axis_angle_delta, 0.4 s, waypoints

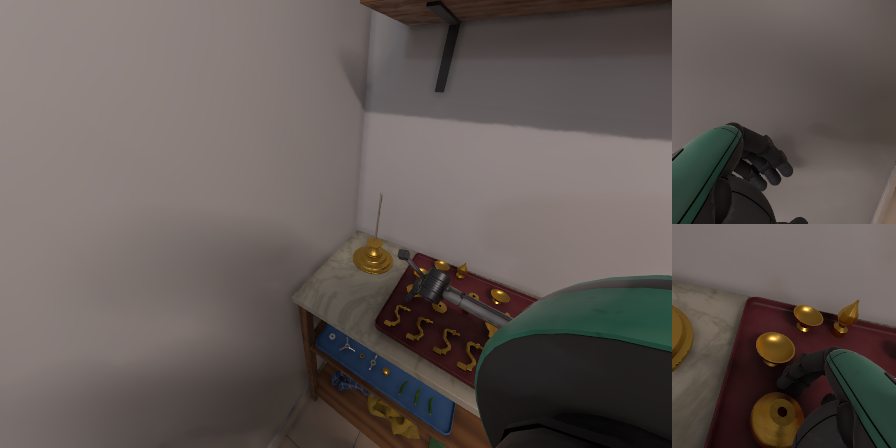R 385 -489 27, 34 6 -94, 18 -98 0, 66, tips 15 6 124, 24 87 125, 6 88 125, -10 40 66, -21 40 59. L 268 230 -13, -3 4 -100, -100 5 3, 39, tips 15 -20 124, 21 -74 125, 4 -74 126, -12 -75 122, -28 -76 109. Base. Head -28 33. Camera 88 -41 604, 73 -39 -56, -46 -89 1

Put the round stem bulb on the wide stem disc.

right position: 0.0 0.0 -0.1; gripper: 5.9; thumb: 0.0 0.5 0.0; index: 0.0 -0.5 0.0; middle: 0.0 -0.5 0.0; ring: 0.0 -0.1 0.0; little: 0.0 0.0 0.0
left position: 0.0 0.0 0.0; thumb: 0.0 0.0 0.0; index: 0.0 0.0 0.0; middle: 0.0 0.0 0.0; ring: 0.0 0.0 0.0; little: 0.0 0.0 0.0
base: 0.0 0.0 0.0
head: 0.0 -0.1
